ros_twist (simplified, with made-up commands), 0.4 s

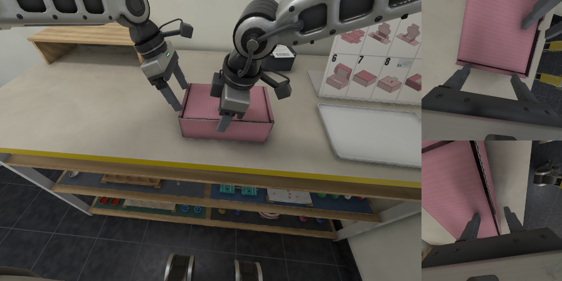R 434 6 86, 17 20 -96, -98 -1 -18, 53. L 510 125 90, 1 -35 -93, -100 -1 0, 90. Base. Head 5 50. Camera 116 7 373, 64 6 -76, 9 -100 0

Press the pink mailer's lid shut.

right_twist: {linear: {x: -0.003, y: -0.002, z: 0.043}, angular: {x: -0.03, y: -0.08, z: -0.02}}
right_gripper: {position: 0.053}
left_twist: {linear: {x: 0.000, y: 0.000, z: 0.000}, angular: {x: 0.00, y: 0.00, z: 0.00}}
left_gripper: {position: 0.090}
cmd_vel: {linear: {x: 0.000, y: 0.000}, angular: {z: 0.000}}
head: {pan: 0.00, tilt: 0.00}
